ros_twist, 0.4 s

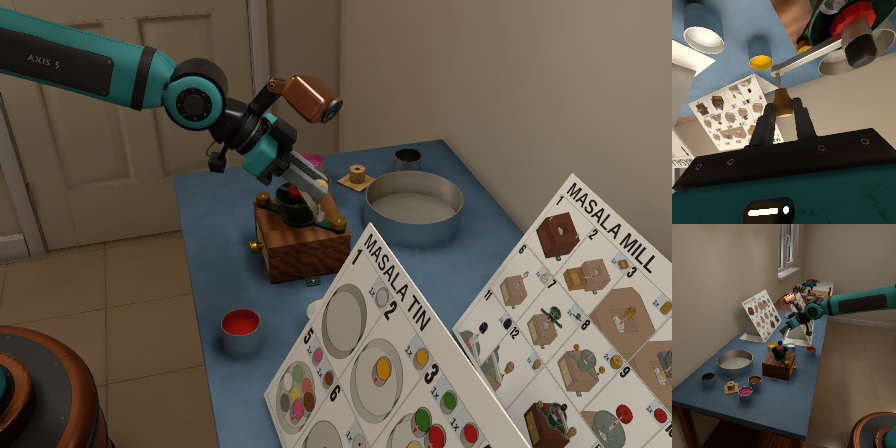R 697 -257 199, 68 -31 -66, 42 91 0, 25. Camera 364 -1056 747, 34 74 -58, 91 -41 1

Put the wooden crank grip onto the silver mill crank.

twist: {linear: {x: -0.001, y: 0.000, z: -0.011}, angular: {x: 0.00, y: 0.00, z: 0.00}}
gripper: {position: 0.000}
